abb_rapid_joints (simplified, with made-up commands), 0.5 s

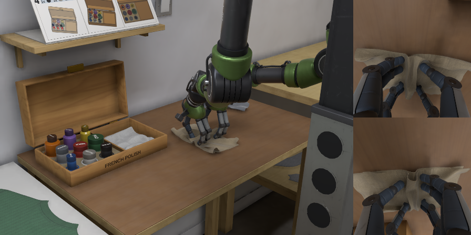R joints -14 -4 82 -3 -40 -163, 472 -111 838, -4 13 -99, -100 -2 4, 32, tips 0 -25 145, 12 24 146, -12 25 147. L joints -34 5 72 -22 -44 -132, 471 -32 837, -4 -13 -99, 100 0 -4, 32, tips 0 24 144, 12 -24 145, -12 -26 146. Torso joints 802. Base. Camera -586 964 1527, 70 -60 -39, -64 -76 1
T_ROB_R: MoveAbsJ [-13.5,-4.0,82.4,-3.1,-40.0,-162.8], v10, fine, tool0;
T_ROB_R: g_MoveTo 32.4;
T_ROB_R: Set_thumb [0.0,-25.1,144.7];
T_ROB_R: Set_index [11.5,23.8,145.8];
T_ROB_R: Set_middle [-11.5,25.0,146.7];
T_ROB_L: MoveAbsJ [-34.1,5.3,71.9,-22.0,-43.8,-131.6], v10, fine, tool0;
T_ROB_L: g_MoveTo 32.0;
T_ROB_L: Set_thumb [0.0,24.4,144.4];
T_ROB_L: Set_index [11.5,-23.7,145.4];
T_ROB_L: Set_middle [-11.5,-25.6,146.0];
Set_torso [802.3];
Set_base [0.0,0.0,0.0];

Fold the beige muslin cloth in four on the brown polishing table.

T_ROB_R: MoveAbsJ [-13.4,-3.7,81.9,-3.0,-39.9,-162.9], v10, fine, tool0;
T_ROB_R: g_MoveTo 43.1;
T_ROB_R: Set_thumb [0.0,-30.4,145.8];
T_ROB_R: Set_index [11.5,30.6,147.6];
T_ROB_R: Set_middle [-11.5,26.6,146.9];
T_ROB_L: MoveAbsJ [-34.0,5.6,71.1,-22.0,-43.4,-131.6], v10, fine, tool0;
T_ROB_L: g_MoveTo 44.7;
T_ROB_L: Set_thumb [0.0,31.9,145.9];
T_ROB_L: Set_index [11.5,-31.9,147.1];
T_ROB_L: Set_middle [-11.5,-27.2,146.1];
